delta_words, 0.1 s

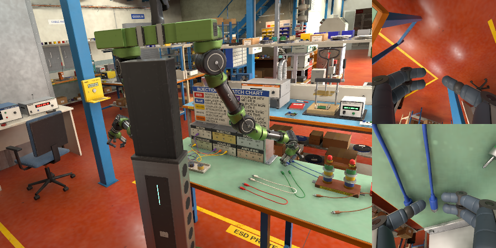R 581 835 1472, -14 96 23, -86 0 -52, 27, tips 0 -22 129, 12 21 129, -12 22 130. L -555 725 1703, -2 96 27, -100 0 -8, 27, tips 0 22 130, 12 -22 131, -12 -21 131. Base. Camera 838, -3 33 94, 100 9 0

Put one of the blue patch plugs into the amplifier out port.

R down 2 tipaway 0 close 9t500505500i500496501m500495500 L right 0 close 1t500500500i500500500m500500500 B500500500
